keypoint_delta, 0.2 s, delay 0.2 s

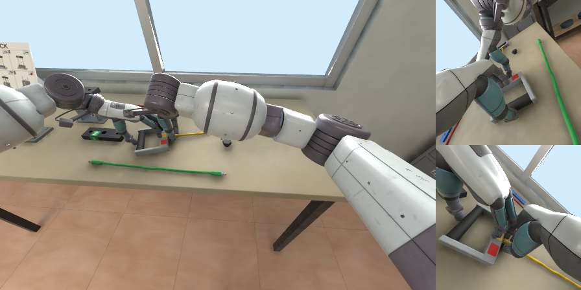R -183 415 484, 0 100 2, -24 -2 97, 11, tips 19 41 153, 29 73 155, 5 72 155. L -276 407 456, 19 98 8, -94 20 -26, 76, tips 21 -11 153, 29 -108 154, 6 -108 153. Base. Camera 442, 0 70 71, 100 0 0

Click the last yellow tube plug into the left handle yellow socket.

R512510505503500490498500505t500495500i500506500m500506500 L508522504478497490489511492t500502499i501502501m499501502
